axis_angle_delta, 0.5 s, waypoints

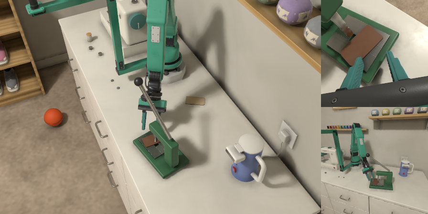R 329 -236 46, 53 -38 -75, -59 -81 0, 45. Camera 1250 -574 1232, -63 26 -73, 41 91 -3

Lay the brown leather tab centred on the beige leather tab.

position: 3.8 0.2 -0.3; rotation: -0.49 -0.68 0.55 5.9
